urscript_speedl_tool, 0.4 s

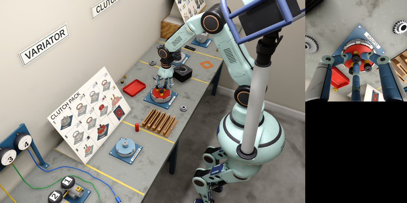R 78 1026 1163, 0 100 1, -25 1 -97, 26, tips 0 -21 146, 18 11 146, -19 11 147. Base. Camera 1111, 0 71 71, 100 0 0

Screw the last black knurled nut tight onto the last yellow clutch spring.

speedl(in_tool([-0.001, 0.000, 0.010, -0.01, -0.01, -1.13]), a=5)
rq_move(208)
set_thumb([0.000, 0.000, 0.000])
set_index([0.000, 0.000, 0.000])
set_middle([0.000, 0.000, 0.000])
set_base([0.000, 0.000, 0.000])
